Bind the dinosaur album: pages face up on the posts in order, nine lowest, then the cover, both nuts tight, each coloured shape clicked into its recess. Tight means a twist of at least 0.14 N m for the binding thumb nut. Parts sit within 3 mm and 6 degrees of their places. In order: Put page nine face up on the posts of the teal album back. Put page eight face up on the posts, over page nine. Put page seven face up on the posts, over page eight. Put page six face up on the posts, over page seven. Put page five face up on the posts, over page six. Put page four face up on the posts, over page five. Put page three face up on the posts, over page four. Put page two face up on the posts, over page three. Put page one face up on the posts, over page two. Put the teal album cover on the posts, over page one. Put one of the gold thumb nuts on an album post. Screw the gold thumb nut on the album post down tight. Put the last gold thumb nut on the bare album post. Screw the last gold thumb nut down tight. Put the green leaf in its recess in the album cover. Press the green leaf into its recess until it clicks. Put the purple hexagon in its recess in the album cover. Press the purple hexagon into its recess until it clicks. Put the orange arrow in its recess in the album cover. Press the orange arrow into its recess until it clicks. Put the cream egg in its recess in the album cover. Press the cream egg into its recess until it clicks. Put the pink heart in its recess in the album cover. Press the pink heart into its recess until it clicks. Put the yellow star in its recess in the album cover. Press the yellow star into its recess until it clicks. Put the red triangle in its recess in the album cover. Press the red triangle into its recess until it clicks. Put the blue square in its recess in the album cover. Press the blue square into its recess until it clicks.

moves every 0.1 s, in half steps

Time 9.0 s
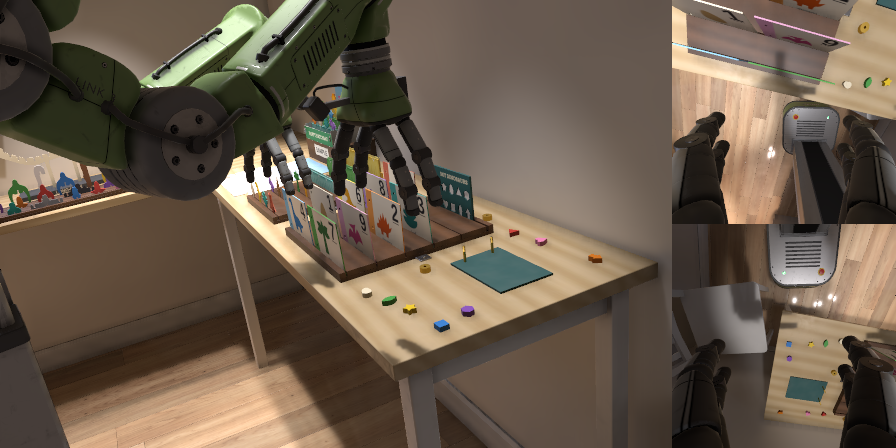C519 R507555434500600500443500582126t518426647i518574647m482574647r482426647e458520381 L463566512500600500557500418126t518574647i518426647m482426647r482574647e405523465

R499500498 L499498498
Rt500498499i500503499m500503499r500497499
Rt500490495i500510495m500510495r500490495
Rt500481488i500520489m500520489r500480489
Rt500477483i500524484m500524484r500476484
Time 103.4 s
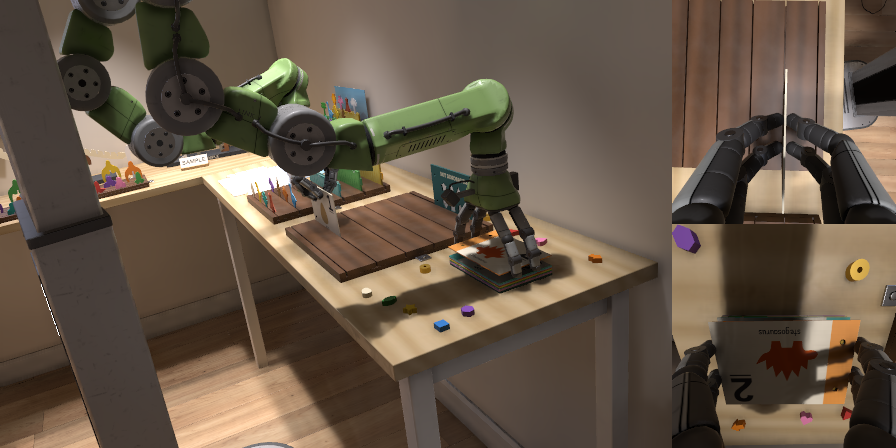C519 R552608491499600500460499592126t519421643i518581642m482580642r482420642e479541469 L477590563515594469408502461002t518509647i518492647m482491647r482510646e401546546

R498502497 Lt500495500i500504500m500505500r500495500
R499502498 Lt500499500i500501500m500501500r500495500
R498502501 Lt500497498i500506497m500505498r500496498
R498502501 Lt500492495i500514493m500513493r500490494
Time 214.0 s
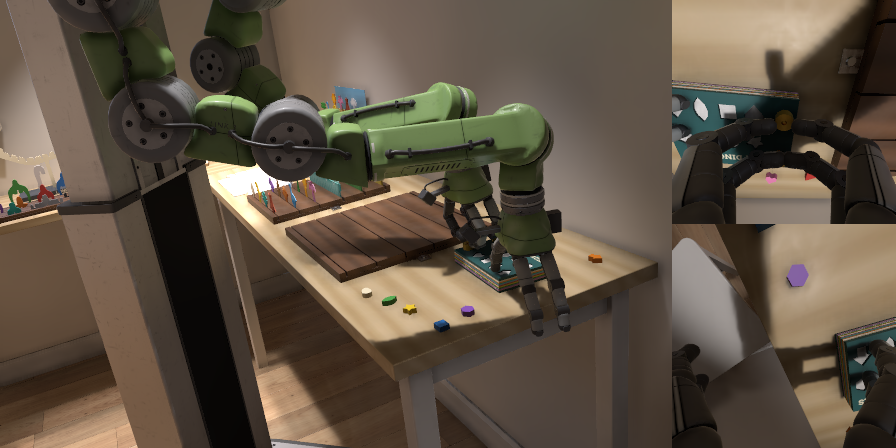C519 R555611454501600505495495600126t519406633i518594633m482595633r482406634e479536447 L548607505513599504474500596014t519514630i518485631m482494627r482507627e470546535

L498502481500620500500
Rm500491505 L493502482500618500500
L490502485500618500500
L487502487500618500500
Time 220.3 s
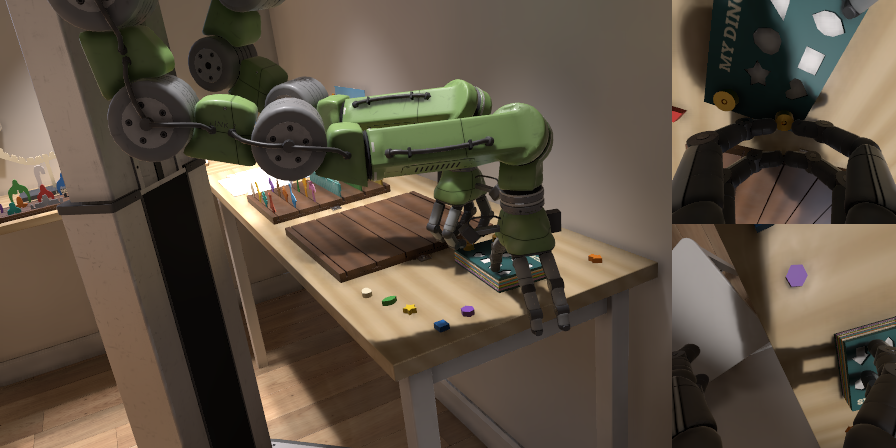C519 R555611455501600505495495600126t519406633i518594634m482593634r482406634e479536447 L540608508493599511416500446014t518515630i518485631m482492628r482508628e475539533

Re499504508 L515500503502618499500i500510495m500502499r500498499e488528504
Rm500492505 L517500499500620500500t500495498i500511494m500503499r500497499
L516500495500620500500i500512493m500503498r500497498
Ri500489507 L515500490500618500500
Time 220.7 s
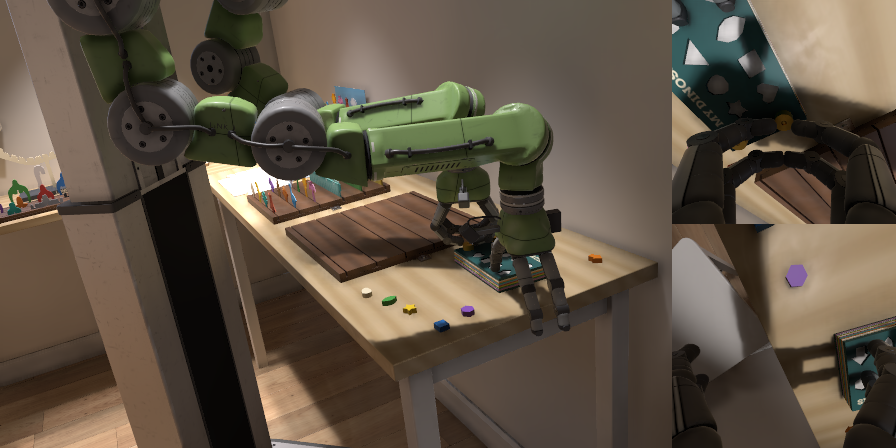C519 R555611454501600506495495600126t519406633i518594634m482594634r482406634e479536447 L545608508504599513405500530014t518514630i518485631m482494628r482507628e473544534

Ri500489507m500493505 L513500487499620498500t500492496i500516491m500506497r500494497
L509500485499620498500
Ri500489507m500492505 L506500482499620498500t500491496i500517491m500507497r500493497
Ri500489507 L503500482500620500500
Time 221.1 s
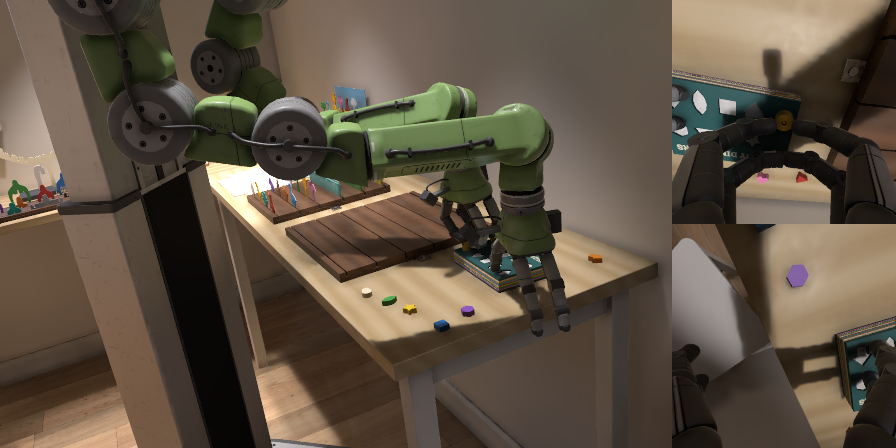C519 R555611454500600505495495600126t519406633i518594633m482595633r482406634e479536447 L548607505513599505463500593013t518514631i518485632m482494628r482506628e470547535

L499500483500618500500
L496500483499618498500t501492496i500516491m500506497r500494497
L492502483499620498500t501493496i500515491m500505497r500495497
L489502486500620500500t501494497i500513492m500503498r500497498
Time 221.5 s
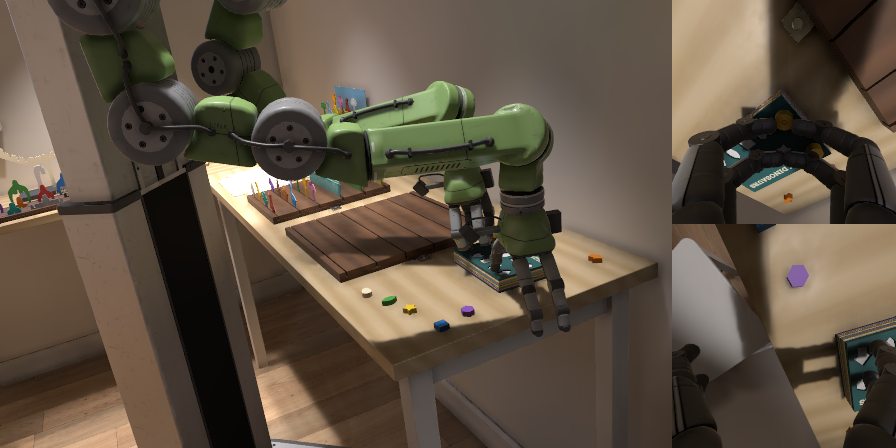C519 R555611454500600505495495600126t519406633i518595633m482595633r482406634e479536447 L548607502513599494538500592013t518514631i518485632m482494628r482506628e469550536

L484502490500618500500m500503499r500497499
Ri500488507 L481502492500618500500i500512493m500502499r500498499
L480502498500618500500t500495498
Rm500490506 L481502502500618500500
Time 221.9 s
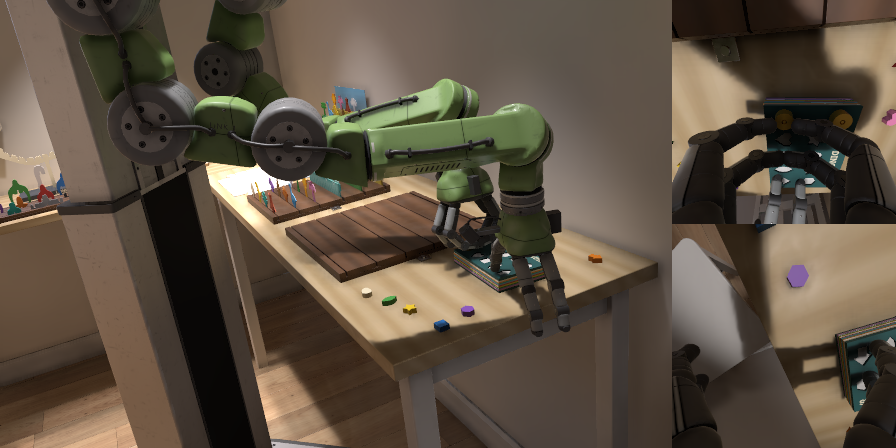C519 R555611454500600505495495600126t519406633i518595633m482595633r482406634e479536447 L544607498503599486598500519013t519514631i518485632m482494628r482507628e471551535

L481502505500620500500
L482502509500620500500m500501499r500499499
L486502511501612502500
L492502506501570502500
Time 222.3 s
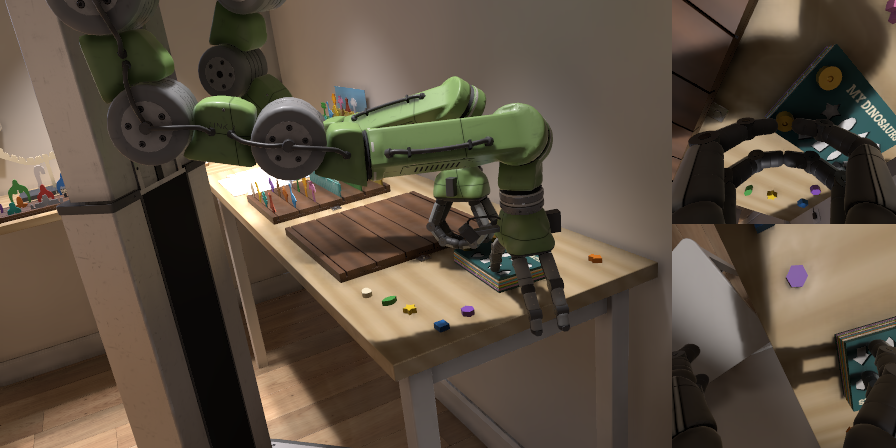C519 R555611454501600505495495600126t519406633i518594633m482594633r482406634e479536447 L540607500493599488584499446013t519515632i518486632m482494628r482507628e474552534

L496502501498526501500
L497502500498504501500t499494497m500503498r500497498
L499502498i500511493
Lt500495498i500509495m500502499r500497499
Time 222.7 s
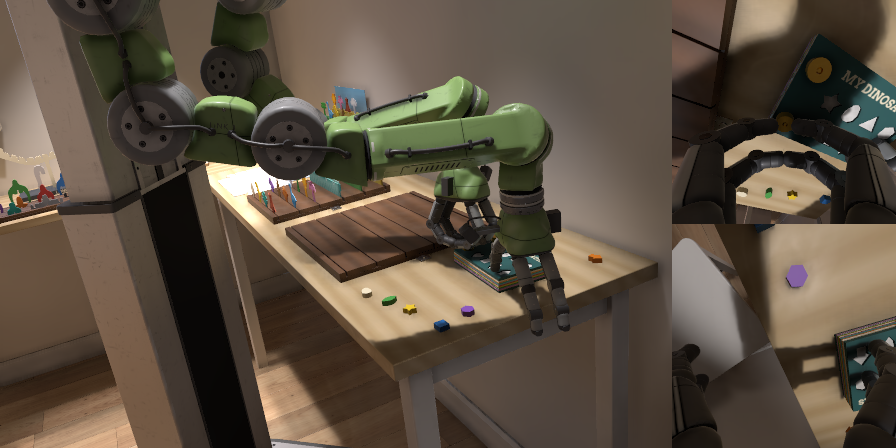C519 R555611454501600505495495600126t519406633i518594634m482594633r482406634e479536447 L540607501490599490570500429012t519515632i518486631m482494628r482507628e474552534

Ri500489507 L499502498500498500500t500498499i500503498m500501500r500499500
L499502498500496500500t500501500i500499500m500499500r500501500
L499502498500494500500t500502500m500498500r500502500
L500502497500486500500t500503500i500498500m500498500r500503500
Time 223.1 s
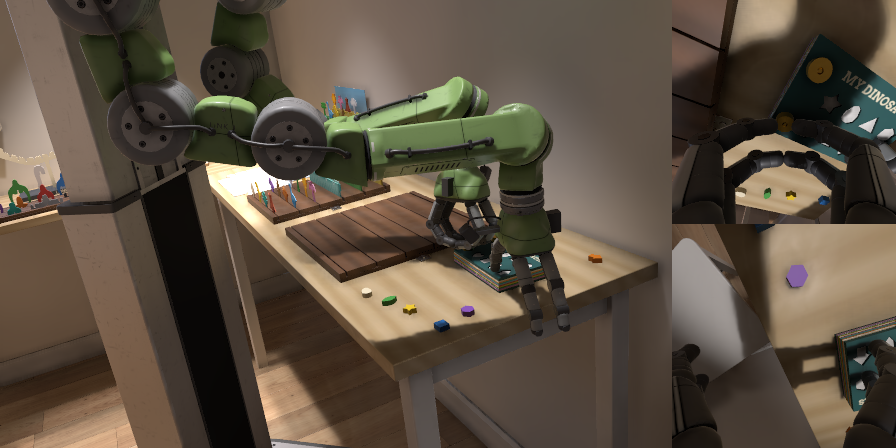C519 R555611454501600505495495600126t519406633i518594633m482594633r482406634e479536447 L540607500491599490572500430013t518515631i518486631m482493628r482508628e474552534

L505500493500450500500t500503500i500497500m500497500r500503500
L509500493500410500500t500506500i500494500m500492501r500508501
L513500494500388500500t500504500m500490502r500509502
L516498498500384500500t500502500i500497500m500491502r500508502
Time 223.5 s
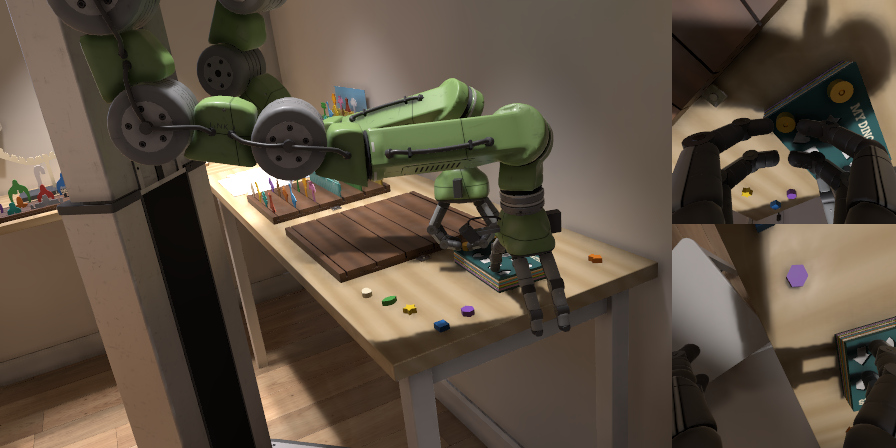C519 R555611454501600505495495600126t519406633i518594633m482594633r482406634e479536447 L541608499496599487595500469022t518520631i518482631m482488629r482512629e472551535

L516500500498382501500
L515500503500382500500m500497501r500503501
L513500507500382500500t500499499
L512500511500382500500
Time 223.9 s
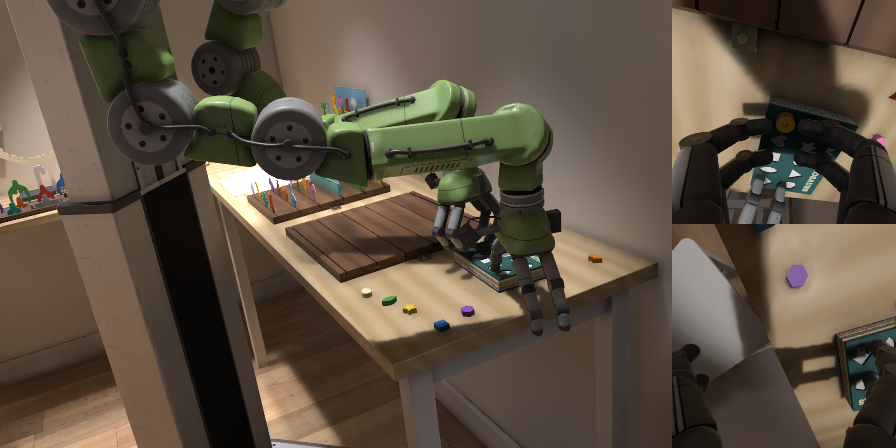C519 R555611454501600505495495600126t519406633i518594633m482594633r482406634e479536447 L545608500508599489578500562024t518520631i518480631m482481630r482519630e469550536

L511500514500380500500
L507500515500382500500
L504502517500382500500
L499506518500382500500
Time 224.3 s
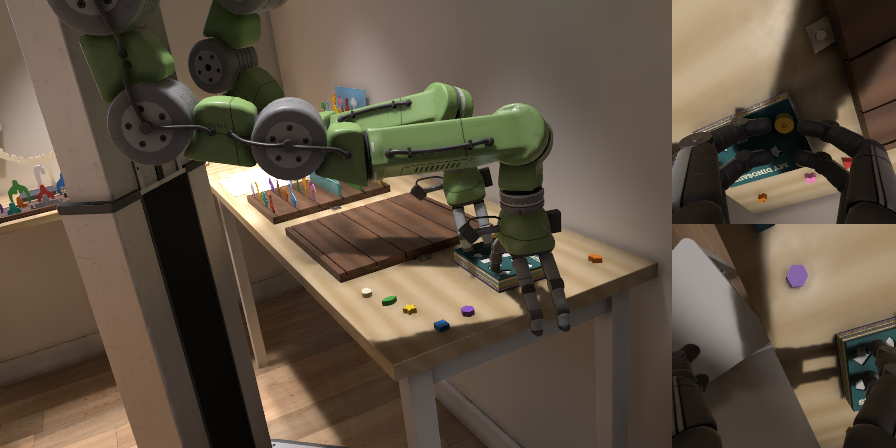C519 R555611454501600505495495600126t519406633i518594633m482594633r482406634e479536447 L547608504514599499502500600024t518520630i518480631m482481630r482519631e469547536

L495508517500380500500
L493508513500390500500
L496504508500430500500
L498500501500474500500
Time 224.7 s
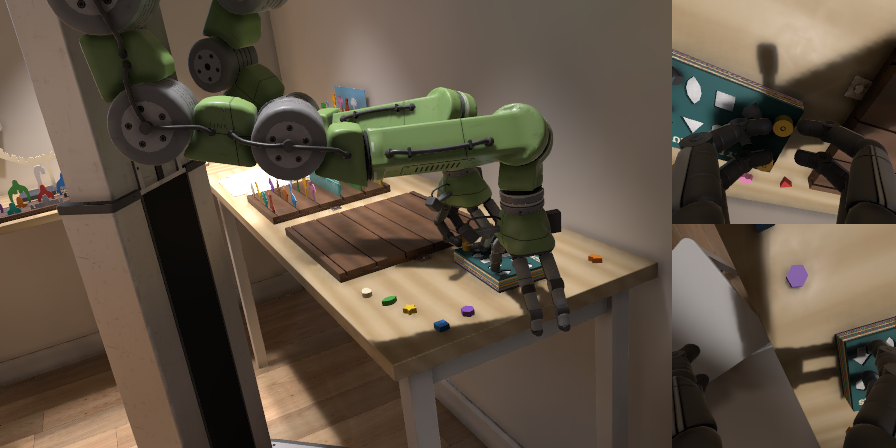C519 R555611454501600505495495600126t519406633i518594633m482594633r482406634e479536447 L546609507511599508437500577024t518520630i518480631m482481630r482519631e471545535

hold
hold
L501502502500502500500t500497500i500503499m500503500r500497500
L503502500500504500500t500495500i500505499m500505500r500495500
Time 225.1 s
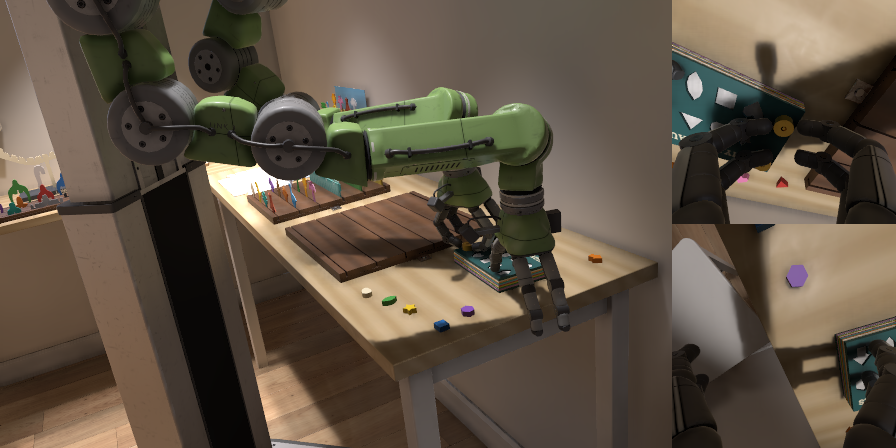C519 R555611454501600505495495600126t519406633i518594633m482594633r482406634e479536447 L546609507510599509433500574023t518519630i518481631m482481630r482519631e471545535

Rm500491506 L503502500500504500500i500505500
L502502499500504500500t500496500i500505500m500505500r500495500
L500500500500504500500t500502500i500499500m500505500r500495500
L500502497500512500500t500498498i500506497m500506497r500494497
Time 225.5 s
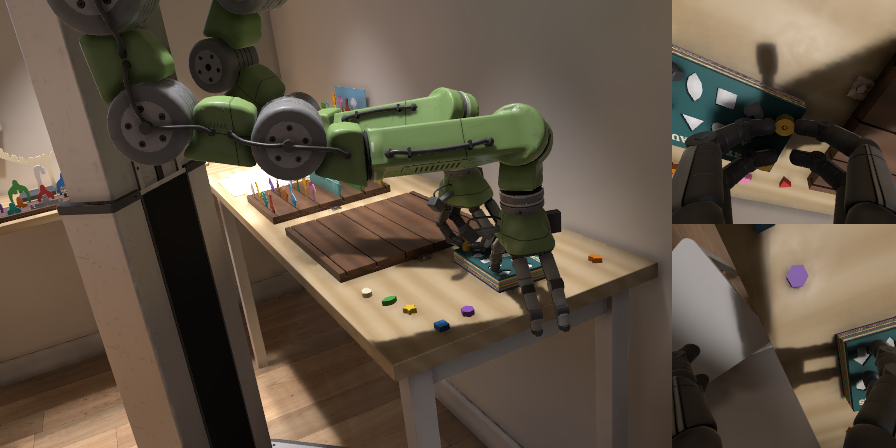C519 R555611454501600505495495600126t519406633i518594633m482595633r482406634e479536447 L547609507511599509435500576016t518516631i518484631m482486631r482514631e471545535

L502502493500544500500t500489492i500519488m500517488r500483488
L504500489500580500500t500481487i500529479m500525479r500475479
L504500486502604499500t500480487i500529478m500522482r500477482
L502500483502614499500t500479487i500531478m500521485r500478485
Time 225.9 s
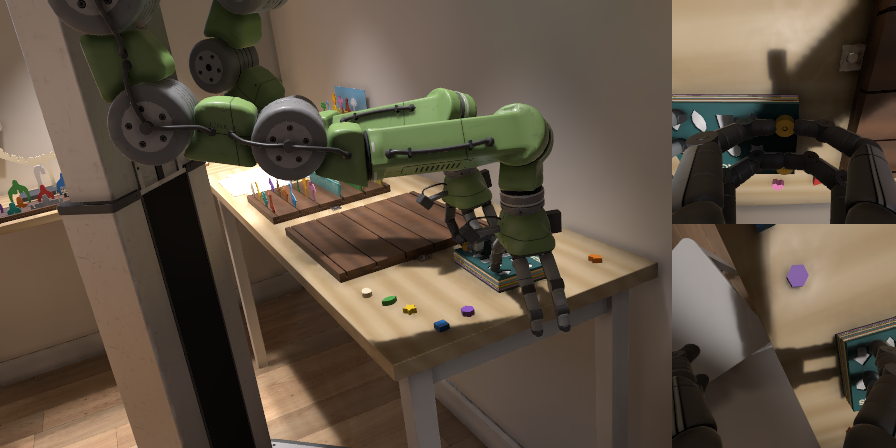C519 R555611454501600505495495600126t519406633i518595633m482595633r482406634e479536447 L548610504514599503481500598014t519515629i518485630m482494625r482506625e470547535

Rm500490506 L498500484500620500500i500530478m500520486r500479486
L495500484500612500500t499481488i500529479m500520487r500481487
L495502491500572500500t499482489i500528481m500518488r500483488
Lt499484490i500525483m500515490r500485489
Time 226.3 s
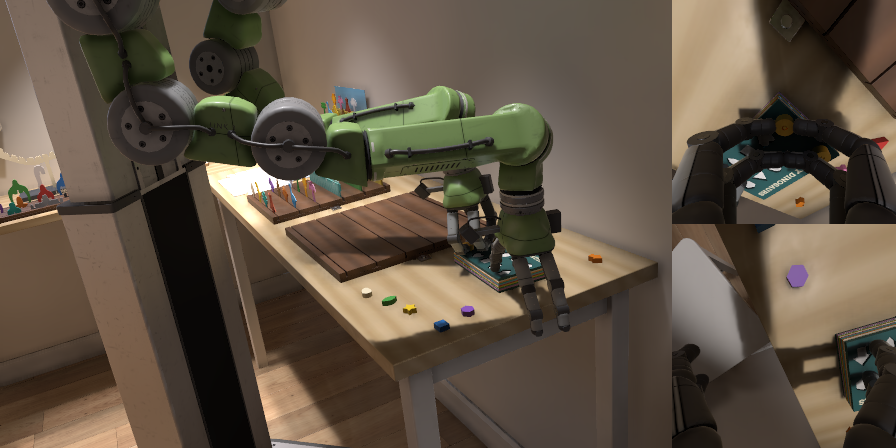C519 R555611454501600505495495600126t519406633i518594633m482595633r482406634e479536447 L547609501512599493551500586014t519515630i518485631m482494627r482505627e469548536

Rm500490506 Lt500486491i500523485m500513491r500487491
L500502500t499488492i500521487m500511493r500489492
Ri500488508 L500502500500506500500t499489494i500518490m500508495r500492495
L498502497500526500500t499490494i500517490r500493495
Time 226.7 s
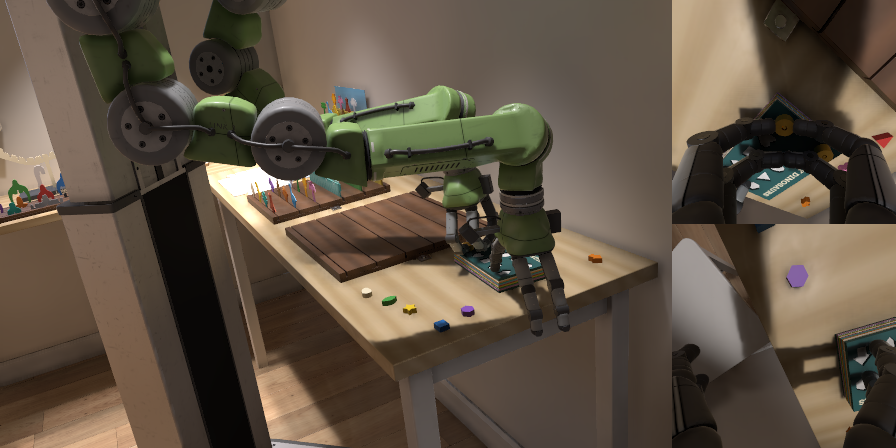C519 R555611454501600505495495600126t519406633i518594633m482595633r482406634e479536447 L547609501512599492553500585014t519515630i518485631m482495627r482505627e469549536

L495502494500546500500t500492495i500515492m500505497r500495497
L495502494500558500500
L493502495500556500500t501491495i500516491m500506496r500494496
L494502499500536500500r500493496
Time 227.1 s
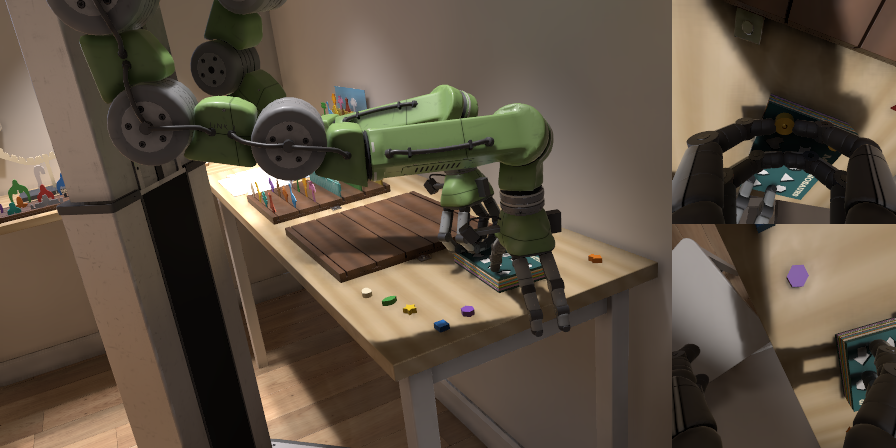C519 R555611454500600505495495600126t519406633i518595633m482595633r482406634e479536447 L546609499508599488581500559013t518515630i518485630m482494627r482506627e470549535

hold
Ri500487507
hold
Rm500489506 L497500502502508499500
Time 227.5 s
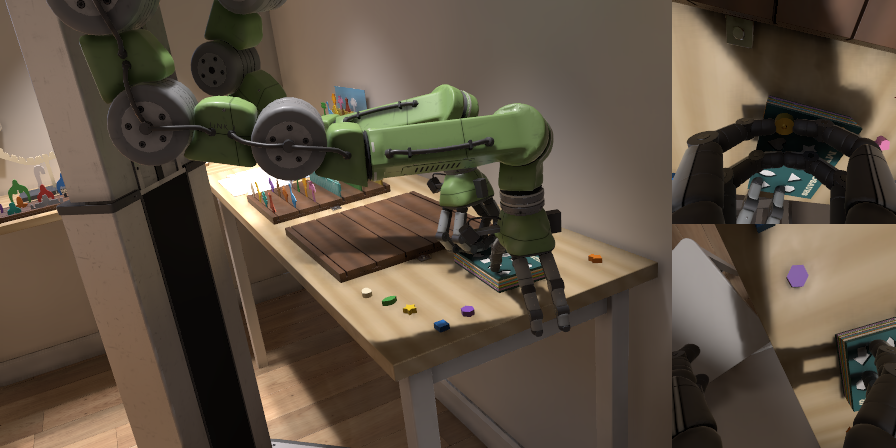C519 R555611454500600505495495600126t519406633i518594633m482595633r482406634e479536447 L546609499507599488584500553013t519515630i518485630m482494627r482506627e470549535

L492500499502548499500
L486500498500584500500
Rm500490506 L490500500500566500500
L497502500500526500500
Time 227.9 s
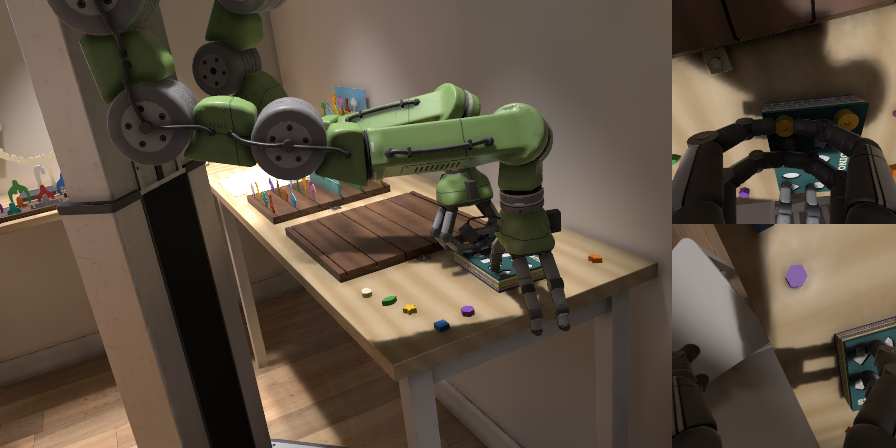C519 R555611455501600505495495600126t519406633i518593634m482593634r482406634e479536447 L544609499502599486599500515014t519515630i518485631m482494627r482506627e471550535

hold
Ri500489507m500491506
L499502498500508500500
L492502499500550500500
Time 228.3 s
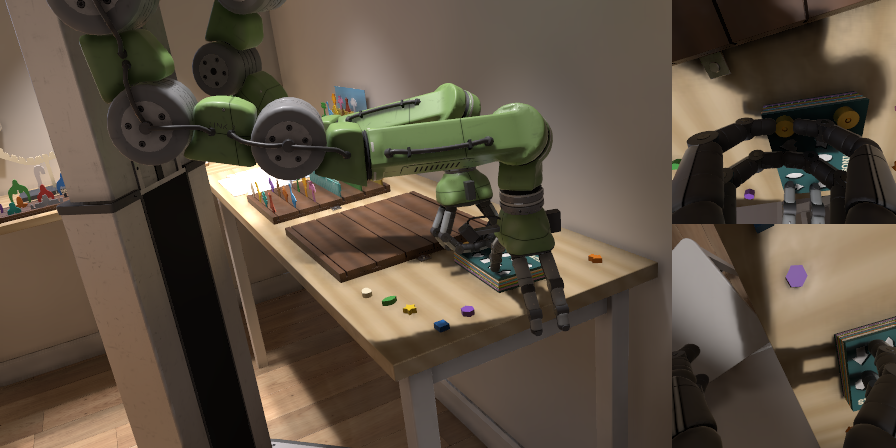C519 R555611454501600505495495600126t519406633i518594634m482594634r482406634e479536447 L543609499502599486599500511014t519515630i518485631m482494627r482506627e471550535

Ri500489507m500491506 L487502500500586500500
L490502497500566500500
L496500495500526500500
hold
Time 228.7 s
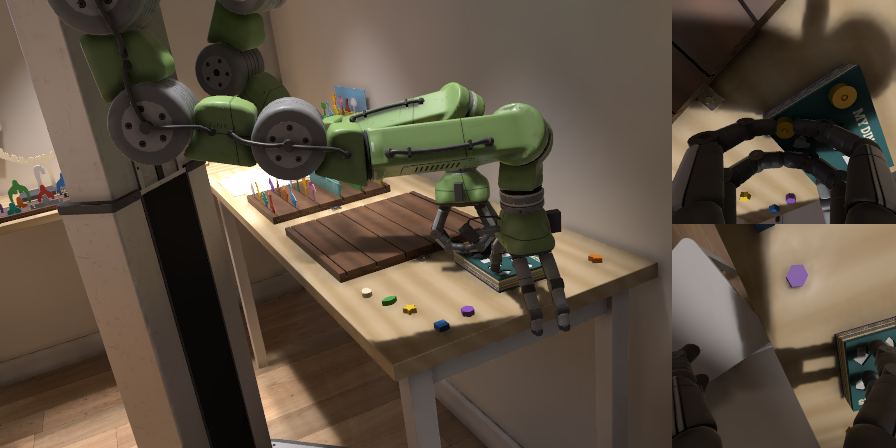C519 R555611454501600505495495600126t519406633i518594633m482594634r482406634e479536447 L542610500496599487595500469013t519515630i518486630m482494627r482506627e472551535

L499500496
R492516496 Lt499493496i501512493m500505497r500494496
R492504496 Lt500498499i500504498m500502499r500498499
R493488498 L499498496t500501500i500499500m500499500r500501500
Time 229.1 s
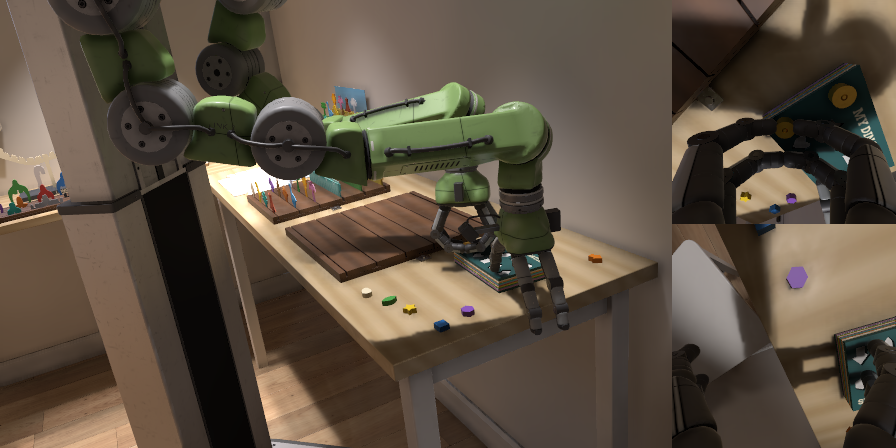C519 R554610454500600504495496600126t519406633i518593635m482593635r482406634e478536447 L542610499496599487595500469014t519515630i518485630m482494627r482506628e472551535

R493468498m500491505 Lt500502500
R494450492i500493504 L499496498t500502500i500498500m500498500r500502500
R486440470494504499500i500504498m500503498 L497494500t500503500i500498500m500498500r500502500
R475440440497510500500i500509495m500508496 L497488500t500505500i500495500m500492501r500508501
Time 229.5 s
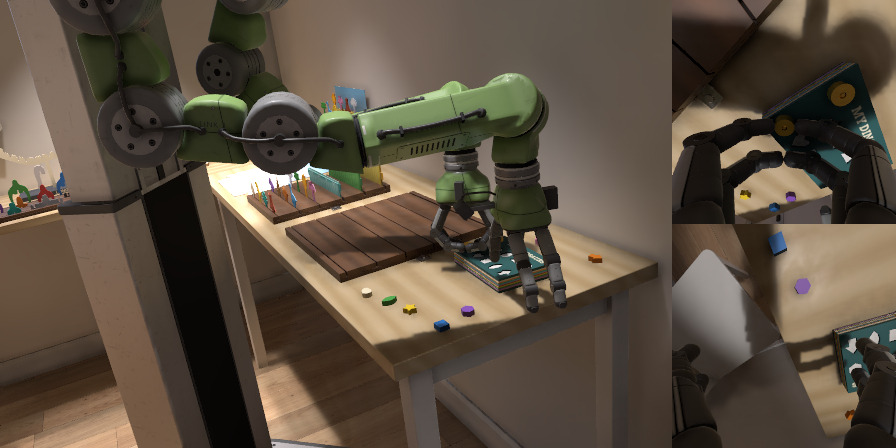C519 R552600449501600500497500600126t519407633i518586639m482587638r482406634e476533446 L542609499496599487595500469019t519518630i518483631m482492627r482508628e472550535

R465456415498516501500i500509494m500508495 L496472498500502500500t500504500i500494500m500489502r500511502
R459470400498518501500i500506496 L489458493500504500500t500502500i500497500m500490502r500510502
R455478395498518501500 L458464477500512500500m500493502
R450480396501520502500e466490471 L425478460503522500500i500501500r500503501
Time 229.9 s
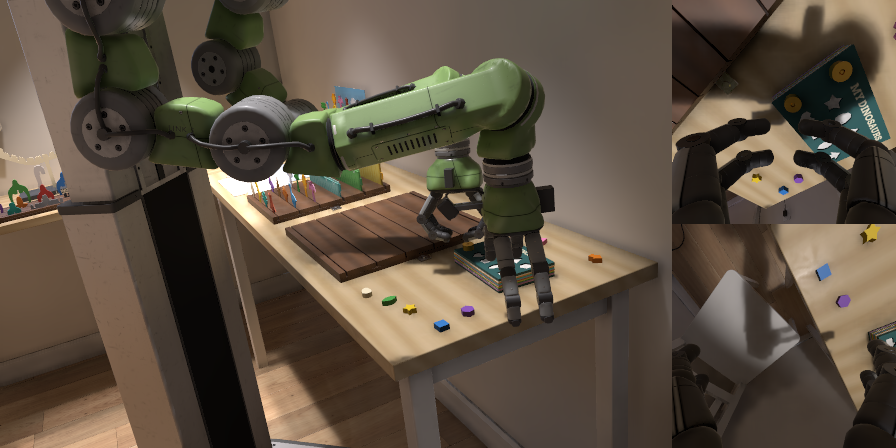C519 R545594431501600500509500600126t519407633i518594634m482593634r482406634e468533440 L538602497496599487594500465027t519521630i518479631m482482629r482518630e470548535

R443478400501522502500 L406492452503530500500r500502501e459500520
R437478405498522501500e480500485 L402498448500534500500e465504523
R432482408498524501500m500501500 L401502446500538500500
R432478408497526500500 L404500444500546500500
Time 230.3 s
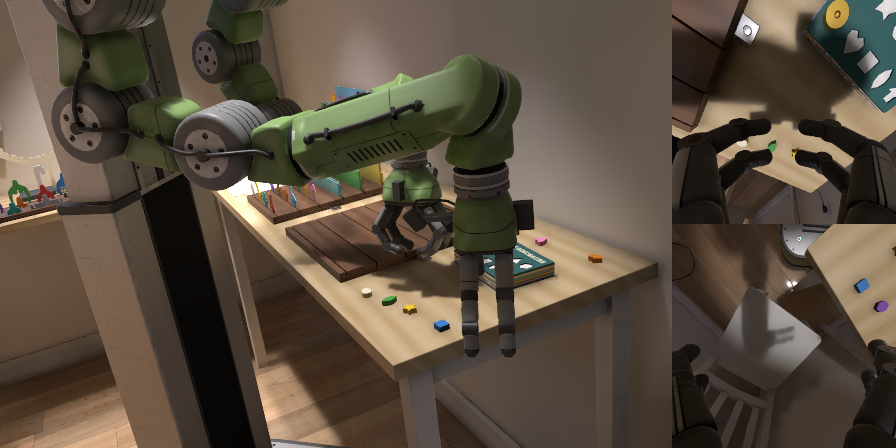C519 R533589410501600501525499597126t519406633i518594634m482594634r482406634e460532435 L518601486494599490583499444026t519521630i518479631m482480630r482520630e462547540

R426482413498524501500 L408502443503560500500
R424482417500524503500e467504488 L418504442502570499500
R419482421500526503500 L444520455500562500500
R416482424498526501500 L469536474500546500500
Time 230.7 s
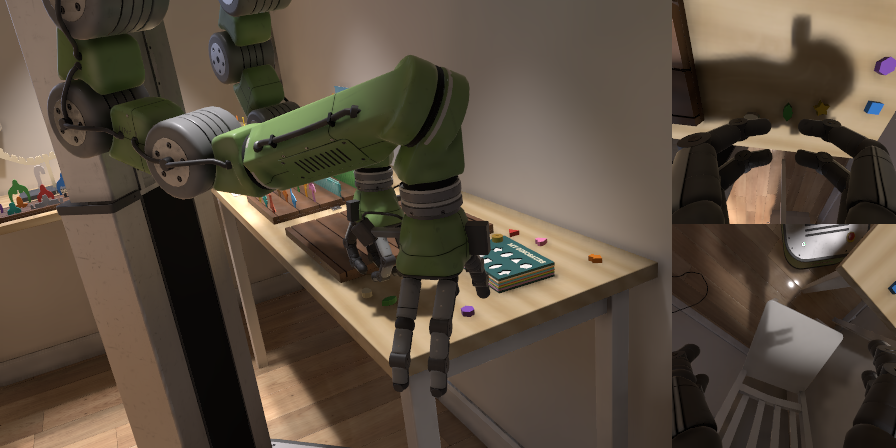C519 R514585390501600501545499589126t519406633i518594634m482595634r482406634e452533432 L501604474491600496546500411026t519521630i518479631m482480630r482520630e463549541

R415480429498524501500 L487540487500526500500
R419482434498522501500 L495536497
R436486449498518501500 L498522501
R456490464500514503500
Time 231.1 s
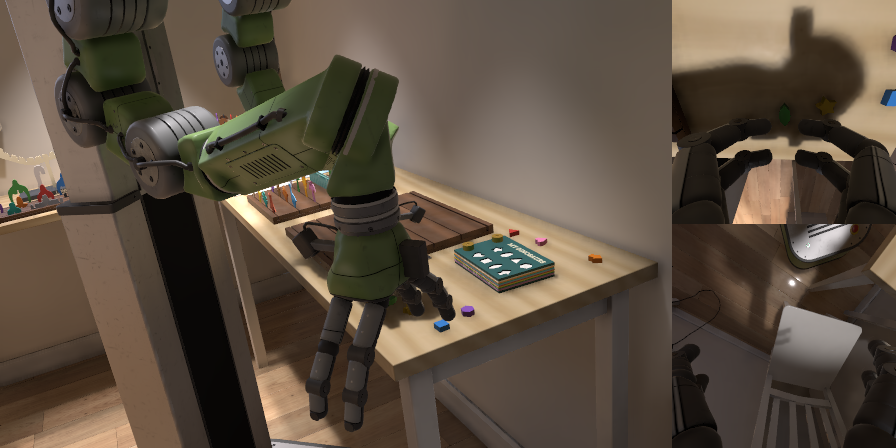C519 R500582377501600500558499582126t519406633i518594634m482595634r482406634e446532431 L500610473491600497539500408026t519521630i518479631m482480630r482520630e464552540

R477494480
Re501526494
Re500528497
R500500503 L498500501
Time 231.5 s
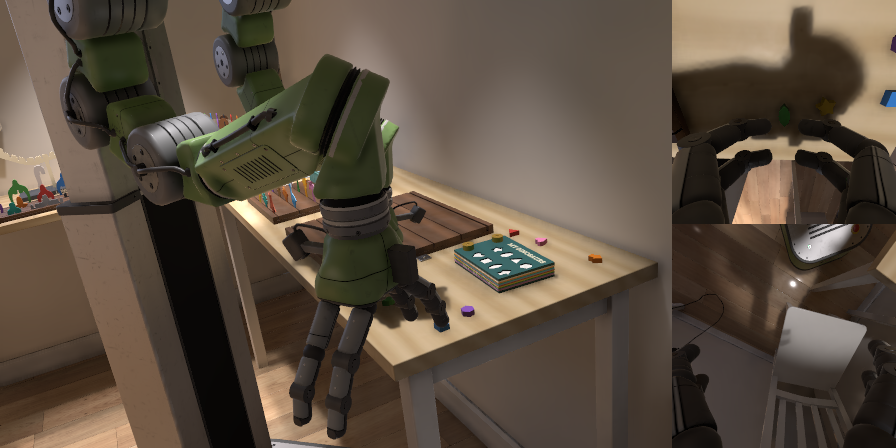C519 R498581375500600500559500581126t519406633i518594634m482595634r482406634e446533430 L500610473491600496539500408026t519521630i518479631m482480630r482520630e464552540

hold
L498500501
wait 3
R498498504
hold
hold
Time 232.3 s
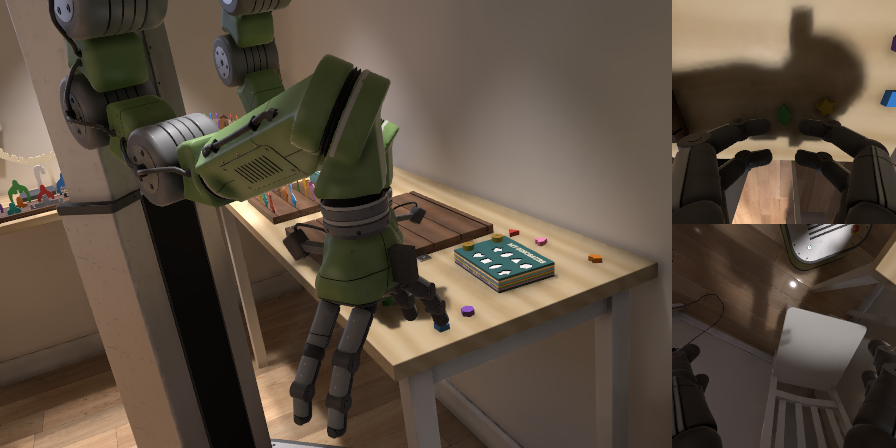C519 R498581376500600500559500581126t519406633i518594634m482595634r482406634e446534430 L500610473491600496539500408026t519521630i518479631m482480630r482520630e464552540

hold
L498508501500496500500e498490501
L498518501498492501500
L498520501
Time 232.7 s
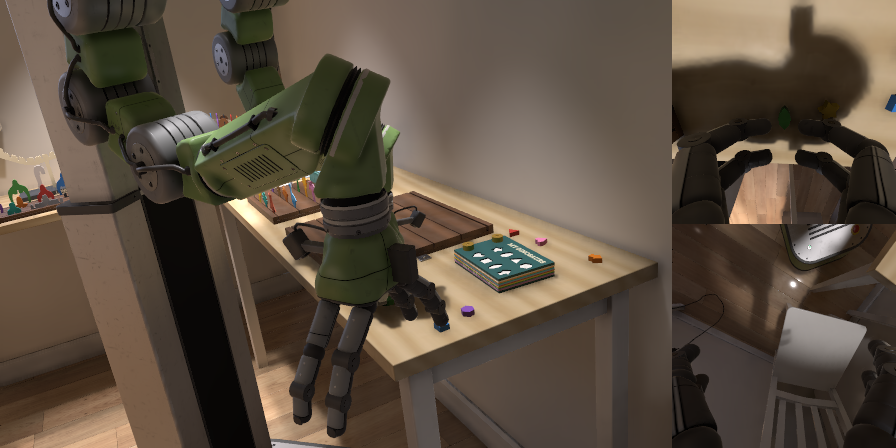C519 R498581376500600500559500581126t519406633i518594634m482595634r482406634e446533430 L500613473490599496543500410026t519521630i518479631m482480630r482520630e464551540

L500518503500498500500
L500508500
hold
L497500502
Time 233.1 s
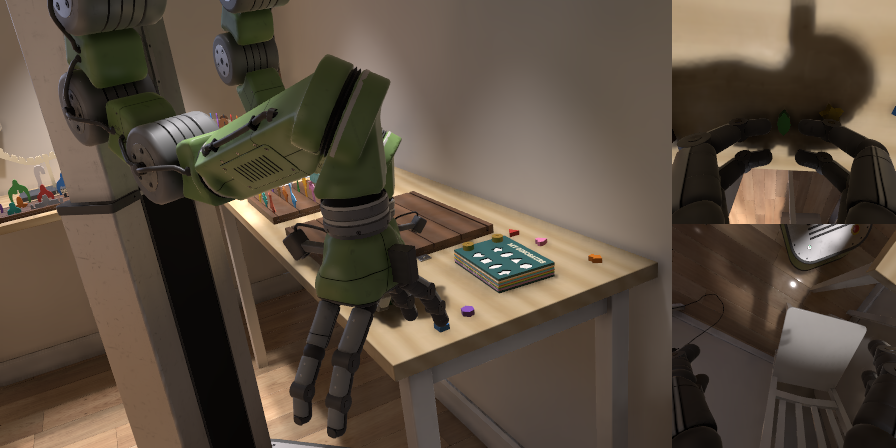C519 R498581376500600500559500581126t519406633i518594634m482595634r482406634e446533430 L500614473490599496543500410026t519521630i518479631m482480630r482520630e464551540

hold
hold
hold
L498500501t500494500i500505500m500504500r500495500
hold
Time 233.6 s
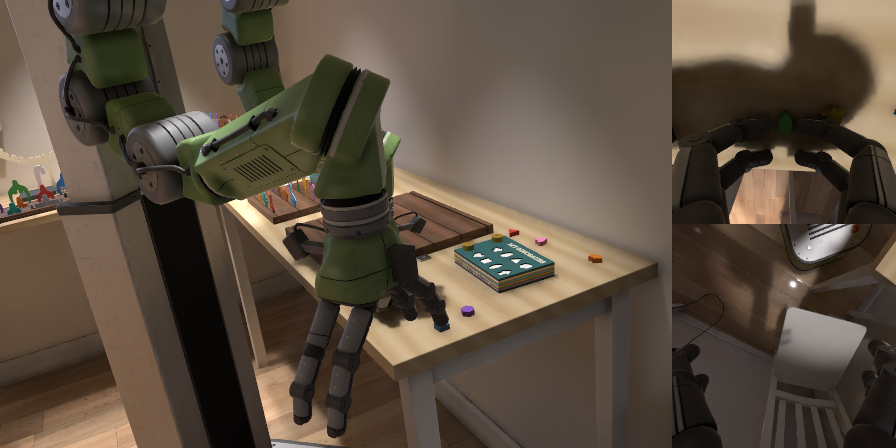C519 R498581376500600500559500581126t519406633i518594634m482595634r482406634e446533430 L500615473491599496543500410024t519520630i518480631m482481630r482520631e464551540

Li500505500m500504500r500495500
L500500500t500497500i500505500m500504500r500495500
Li500505500m500504500r500495500
Lt500498500i500505500m500504500r500495500
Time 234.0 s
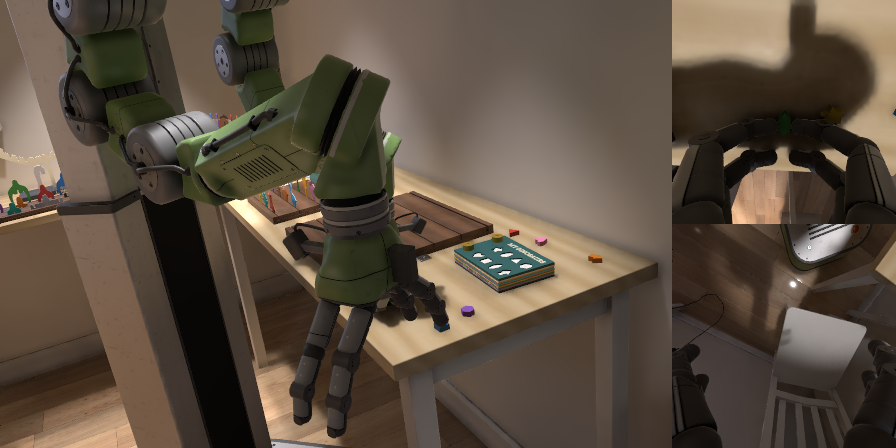C519 R498581376500600500559500581126t519406633i518594634m482595634r482406634e446533430 L500615473491599496543500410011t519514630i518487631m482486630r482512631e464551540

Lt500497500i500505500m500504500r500495500
Lt500501500i500501500m500504500r500495500
Lm500504500r500495500
Li500500499m500504500r500495500
